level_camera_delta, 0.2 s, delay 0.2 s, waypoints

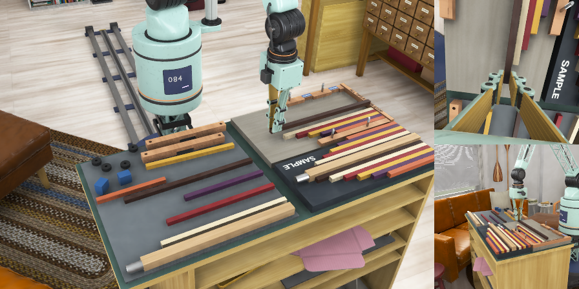R 191 844 1205, 0 100 0, 44 0 -90, 14. Camera 927, 0 61 79, 100 0 0

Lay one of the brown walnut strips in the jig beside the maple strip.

R504522500500501500494
